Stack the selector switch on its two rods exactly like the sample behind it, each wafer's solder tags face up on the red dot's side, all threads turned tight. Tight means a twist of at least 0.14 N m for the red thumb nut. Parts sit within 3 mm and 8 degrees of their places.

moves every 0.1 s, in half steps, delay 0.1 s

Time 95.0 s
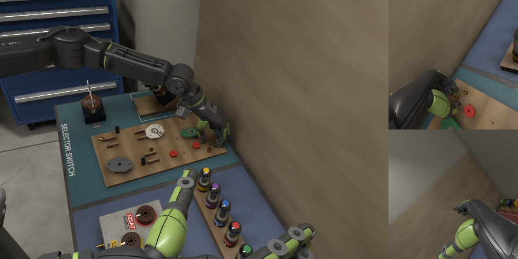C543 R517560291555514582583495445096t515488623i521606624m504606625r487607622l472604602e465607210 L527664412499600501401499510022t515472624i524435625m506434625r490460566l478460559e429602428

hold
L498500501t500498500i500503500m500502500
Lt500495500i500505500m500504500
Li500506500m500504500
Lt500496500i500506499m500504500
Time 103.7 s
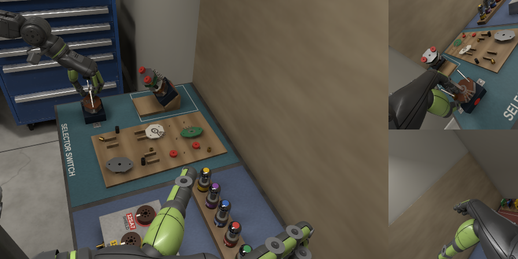C543 R517560291555514582583495445096t515488623i521606624m504606625r487607622l472604602e465607210 L431652445505600497400505497022t515471624i525435625m506433625r490458559l478460554e332588438

L501494497i499498500m500500501r500500504l500500503
L501480497i499503500m500502500r500500502l500500503
L500464500m500503500r500500502l500500502
L500450500
L500442500m500501500r500500502l501500501e493508497
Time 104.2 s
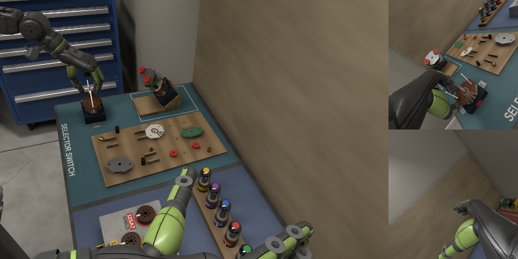C543 R517560291555514582583495445096t515488623i521606624m504606625r487607622l472604602e465607210 L431646445505600498400505497023t515472624i524434625m506435625r490459564l478460558e331587437

L499442498r500500502l501500501
L503446498
L523460488502498499500r500501501
L548474478505496497500l500501501
L574488464514494492500
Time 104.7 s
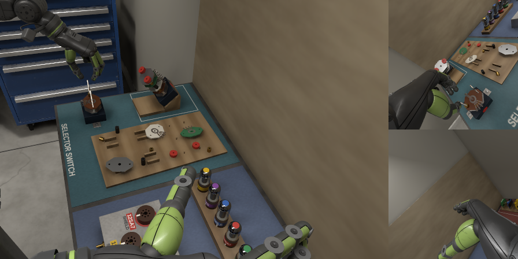C543 R517560291555514582583495445096t515488623i521606624m504606625r487607622l472604602e465607210 L436634443506600500400506496023t515472624i524435625m506435625r490460566l479461559e334588439

L596496454523492484500
L604500449523492477500
L607504445518494473500
L606508448511494475500
L607512449502494480500
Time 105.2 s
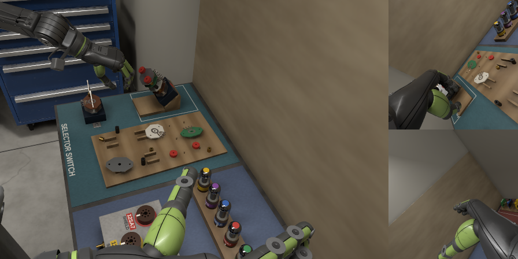C543 R517560291555514582583495445096t515488623i521606624m504606625r487607622l472604602e466607210 L464635431525595517404526492022t515472624i524435625m506435625r490460566l478461560e357590449

L607516452496494486500e619518515
L607516452494494490500e621516504
L607518452491494494500e624516493
L606520455490494499500
L607524457487494510500
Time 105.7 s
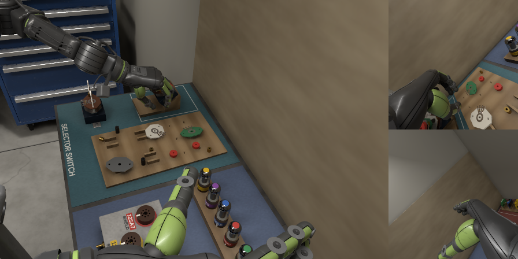C543 R517560291555514582583495445096t515488623i521606624m504606625r487607622l472604602e466607210 L494640418531594513407532485022t515472624i524435625m506435625r490460566l478461560e390595449

L609526455486494523500
L610532457485494533500
L603538459486492539500
L585544463489494532500
L564546471495496519500
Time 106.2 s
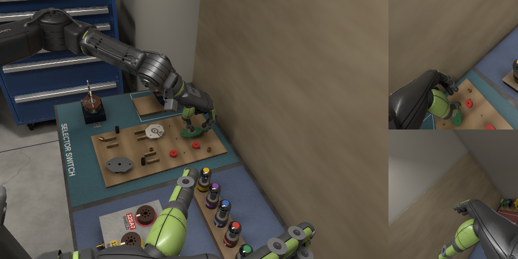C543 R517560291555514582583495445096t515488623i521606624m504606625r487607622l472604602e466607210 L521650407503600502403503477022t515472624i524435625m506435625r490460566l478461560e425596432

L536542486
L514532496498498501500e522510478
L502518503
hold
hold
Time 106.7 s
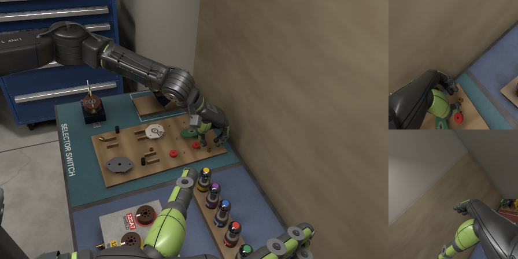C543 R517560291555514582583495445096t515488623i521606624m504606625r487607622l472604602e465607210 L527657405499600500403499475022t515472624i524435625m506435625r490460566l478461560e431599426

L497498499
L497500499
L494512501
L492522502502502499500
L493522504
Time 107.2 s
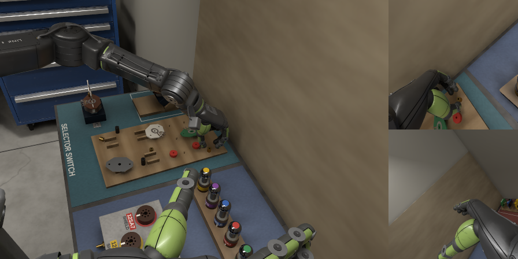C543 R517560291555514582583495445096t515488623i521606624m504606625r487607622l472604602e465607210 L526660405500600501403500476022t515472624i524435625m506435625r490460566l478461560e431600426

L497518502
L498512501
L497508499
hold
L497500502
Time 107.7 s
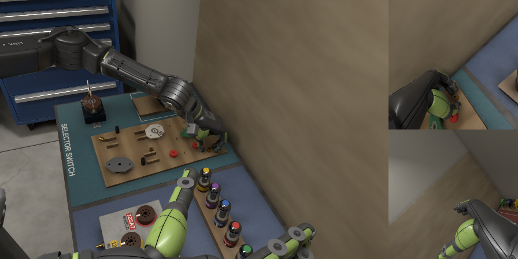C543 R517560291555514582583495445096t515488623i521606624m504606625r487607622l472604602e465607210 L526664405500600501403500476022t515472624i524435625m506435625r490460566l478461560e431602426

hold
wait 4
L496498500
L494498501
hold
hold
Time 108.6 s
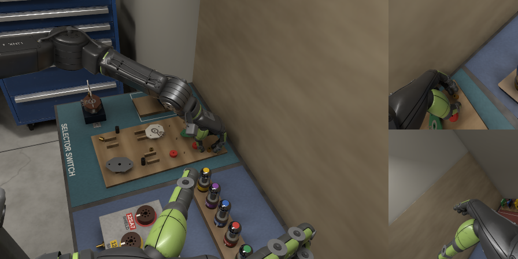C543 R517560291555514582583495445096t515488623i521606624m504606625r487607622l472604602e465607210 L525664405500600501403500476022t515472624i524435625m506435625r490460566l478461560e431602427

L498498501
Lt500496500i500503500m500505500
hold
Lt500496500i500504500m500505500
Lt500496500i500504500m500505500
Li500504500m500505500
Lt500496500i500504500m500505500
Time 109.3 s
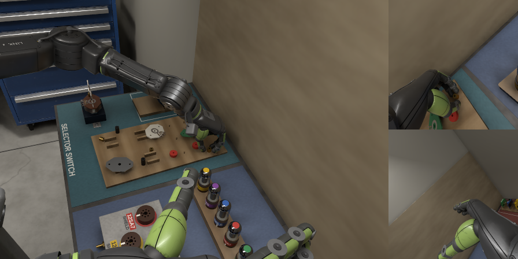C543 R517560291555514582583495445096t515488623i521606624m504606625r487607622l472604602e465607210 L526664405500600501403500476011t515467624i524440625m506442625r490460566l478461560e431602426

Lt500496500i500504500m500505500
Lt500496500i500504500m500505500
Lt500501500
Lt501496498i499501499m500501498
Lt501491497i499502499m500502498r500499498l501499498
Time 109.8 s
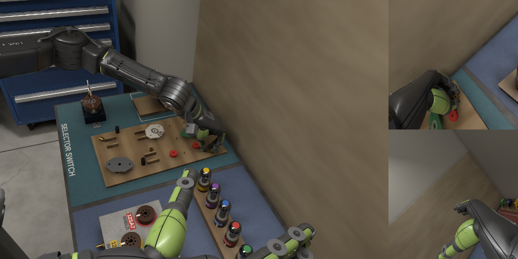C543 R517560291555514582583495445096t515488623i521606624m504606625r487607622l472604602e465607210 L526663405500600501403500476005t515466625i524444625m506448626r490460566l478461560e431602426

Lr500500497
L498496501i499503499r500500497l501499497
L497482502t500494498i499504498r500500497
L494464501i499506498r500500497l500500498
L483440506499502498500r500500497l500500498
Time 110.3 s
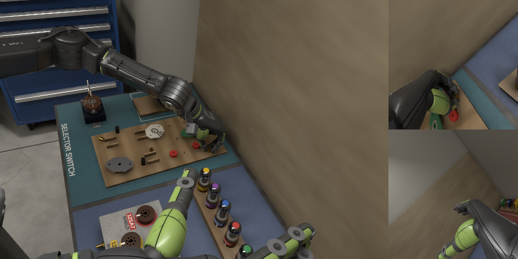C543 R517560291555514582583495445096t515488623i521606624m504606625r487607622l472604602e465607210 L525661405500600501403500476002t515462624i524442625m506448625r490460562l479460556e430600427

L465426512501506495500
L439422518504512484500r500499497l501499498
L415432526509516472500t501493498m500502499l500499498e400476574
L399444530513520464500t502492498m500503499r500499498l500499498
L389454529516522465500t502491498i498506498r500499498l500499498
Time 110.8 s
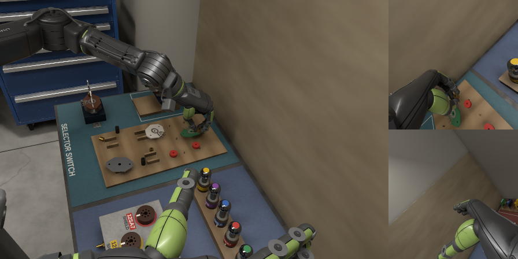C543 R517560291555514582583495445096t515488623i521606624m504606625r487607622l472604602e465607210 L512643409516599506402516486002t515462624i524443625m506448625r490459558l478459553e409594443

L388464528518520475500
L390468531516520488500t501490497i498508498r500499499
L393474532513520499500i498508497m500503499r500499499
L391476533512522504500
L391480533511522510500
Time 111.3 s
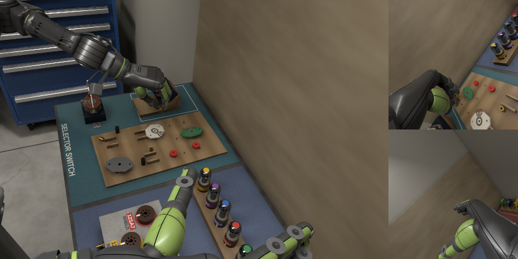C543 R517560291555514582583495445096t515488623i521606624m504606625r487607622l472604602e465607210 L483635417532594514405531508001t515462624i524443626m506449625r490458556l478458551e374591451

L391484536508520516500
L392488537500520523500
L394490538493522527500
L394494538484524531500
L401496537476524531500
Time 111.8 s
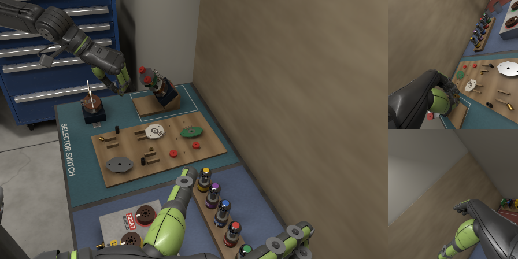C543 R517560291555514582583495445096t515488623i521606624m504606625r487607622l472604602e465607210 L453631427517598510405514527001t515462624i524442625m507450624r490458556l478458551e347589446

L415502530480520521500
L433508524486516511500e458506481
L460514515491510505500e474506488
L485516509e492504495
L498510504e500500500
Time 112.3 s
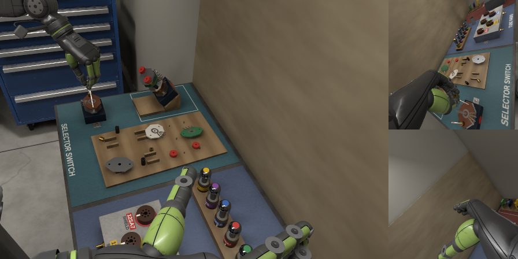C543 R517560291555514582583495445096t515488623i521606624m504606625r487607622l472604602e466608210 L435634432504600495408506539001t515462624i524442625m507450624r490458556l478458551e337590441

L501504502501500502500i499509497m499501500e501500502
Le501500502
hold
hold
hold
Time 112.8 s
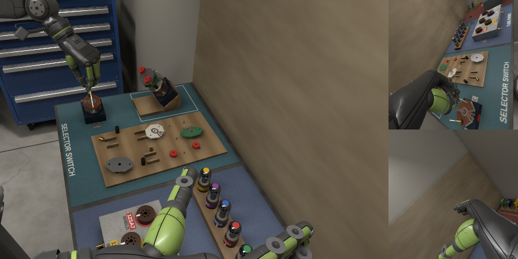C543 R517560291555514582583495445096t515488623i521606624m504606625r487607622l472604602e466608210 L435635433504600496408505539000t514462624i525443625m506449625r490458556l478458551e338590441

hold
L501498497
hold
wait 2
L499500503499500498500t503490497i497509497
L499502505498500497500
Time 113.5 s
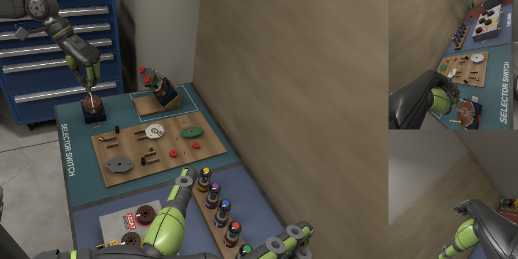C543 R517560291555514582583495445096t515488623i521606624m504606625r487607622l472604602e466608210 L436635432504600496408505539000t514462624i525443625m506449625r490458556l478458551e338590441

L500502504498500497500
L503502501
L503504501
L503504501
L504504500
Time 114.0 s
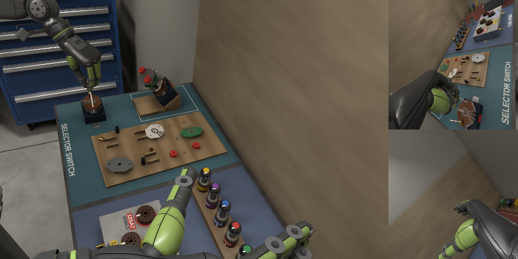C543 R517560291555514582583495445096t515488623i521606624m504606625r487607622l472604602e466608210 L436636433505600495408507539000t514462624i524443626m506450625r490458556l478458551e338590441

L504504500
L502504499
L500502500
L499504498
L499504498
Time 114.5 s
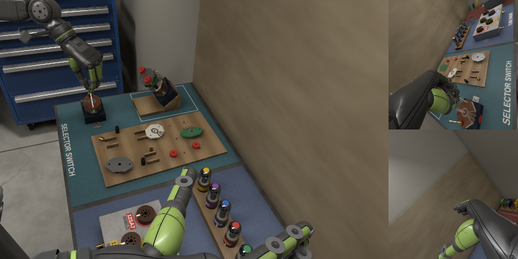C543 R517560291555514582583495445096t515488623i521606624m504606625r487607622l472604602e466608210 L437638433505600495408507539000t514462624i524443626m506450625r490458556l478458551e338590442

hold
hold
hold
L498512501
L498524501
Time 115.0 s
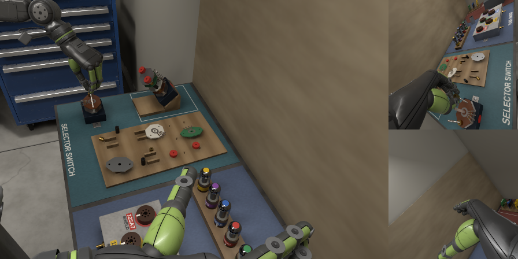C543 R517560291555514582583495445096t515488623i521606624m504606625r487607622l472604602e466608210 L437638433506600495408507539000t514462624i524443626m506450625r490458556l478458551e338590442

L498530501
L499528498
L500528500
L500528500
L497530499
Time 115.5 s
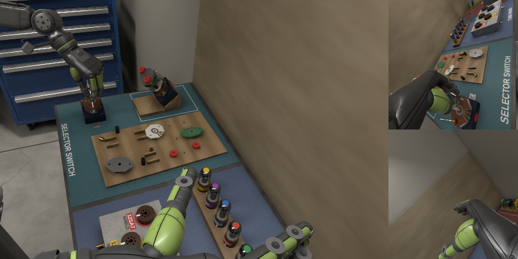C543 R517560291555514582583495445096t515488623i521606624m504606625r487607622l472604602e466608210 L436647433505600494408507539000t515461624i524443626m506450625r490458556l478458551e339590442

L497528499
L500520500
L500510500
Lt503491497i498510496m501500500
L499502498
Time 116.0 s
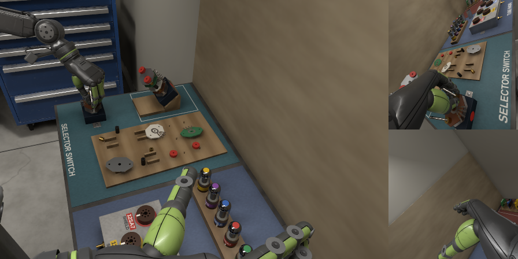C543 R517560291555514582583495445096t515488623i521606624m504606625r487607622l472604602e466608210 L436652433506600494408507539000t515461624i524443626m506450625r490458556l478458551e340590442

hold
hold
Lt501495499i499505499
Lt500500501i499500500
Lt500502500i500498500m500498500
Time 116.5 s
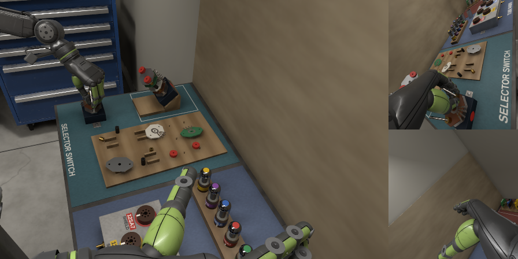C543 R517560291555514582583495445096t515488623i521606624m504606625r487607622l472604602e466608210 L436652433506600495408507539001t515462624i524442626m506449625r490458556l478458551e339590442

Lt500505499i500496499m500495500
L498502501t500509499i500494499m500487500r500501502l500501501
Lt500510500i499494499m500485500r500503503l500500503
Lt500510501i500498500m500487501r500501506l500502505
Lt500507501i500501500m500492501r500501504l500501503
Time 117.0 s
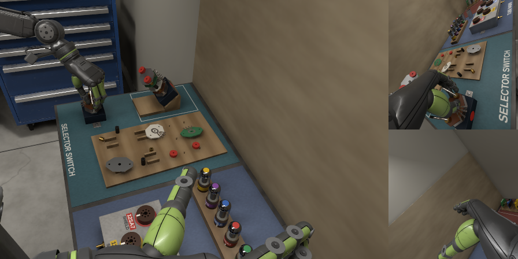C543 R517560291555514582583495445096t515488623i521606624m504606625r487607622l472604602e466608210 L436652433506600494408507539019t515470623i524435625m506437624r490460559l478459553e340590442

L499490498t500499500i500499500m500499500r500500506l501502505
L499476498t500494499i499501499m500505499r500500503l501501503
L500456500t501488498i499503499m500507498r500499499l501500499
L499438498t501489498m500506499r500500497
L499426498t500504502i501500501m500500501r500500502l500500502
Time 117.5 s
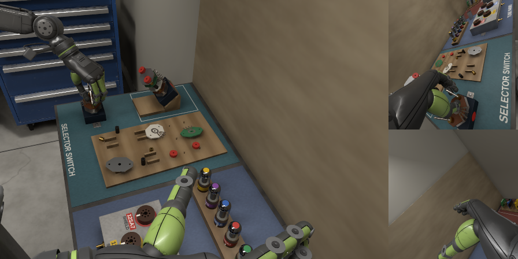C543 R517560291555514582583495445096t515488623i521606624m504606625r487607622l472604602e466608210 L436646434506600495408507539011t516463622i523437624m506438624r490459563l479461557e338589442

L499418498t499505502i501498501
L502422499t499508502i501499501r500500502l500500502
L502436499r500500501l500500501
L500470500
L500514500t500501500
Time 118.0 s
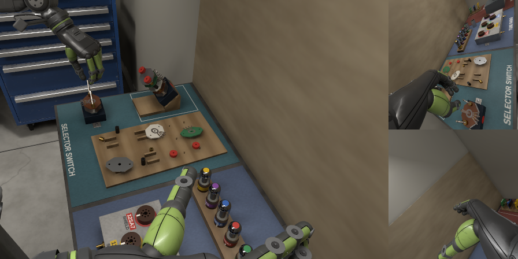C543 R517560291555514582583495445096t515488623i521606624m504606625r487607622l472604602e466608210 L436628434506600495408507539018t515469624i524437625m506437625r491460565l479461559e338589442

L499538498
Re498500501 L499538498500502500500e499508498
L500524500
hold
hold
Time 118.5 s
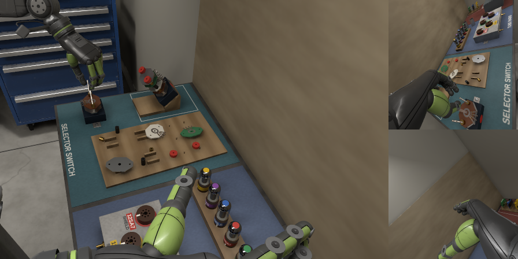C543 R517560291555514582583495445096t515488623i521606624m504606625r487607622l472604602e466608210 L436635434505600495408507540018t515470624i524437625m506437625r491460566l479461560e338590442

L499498498
hold
Lt500501500i499498500m500501500
Lt500510502i499487503m499506496
Lt500524502i499473502m499518477
Lt500532500i495469499m499517462
Lt500531497i495473496m501509461
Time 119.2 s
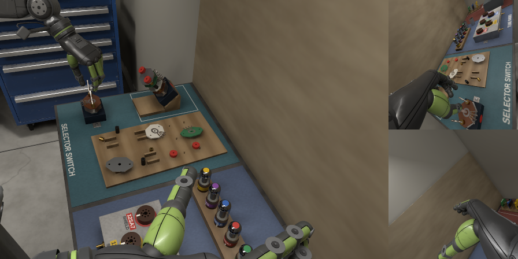C543 R517560291555514582583495445096t515488623i521606624m504606625r487607622l472604602e466608210 L436635434505600495408507539037t515486627i523416628m505451609r491460566l479461560e338590442

Lt501519497i495483496m501503477
Lt501510498i496492498
Lt500504499i497498499m500500495
hold
L503494498501494502500t500489501i499510501
